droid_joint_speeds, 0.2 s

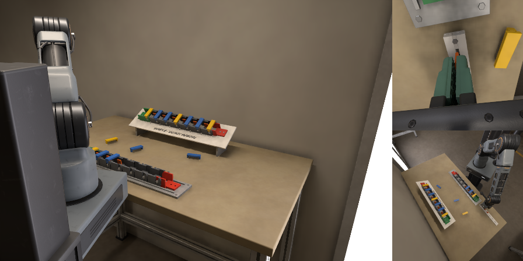R joints -33 44 95 0 41 -35, 475 266 54, 1 0 -100, -93 37 -1, 3. Torso joints 566. Base. Camera -518 -398 489, 94 13 -33, 15 -99 3

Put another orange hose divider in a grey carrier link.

[0.13, -0.56, 0.44, 0.03, 0.04, -0.15, 1.00, 0.000, 0.000, 0.000, 0.00]
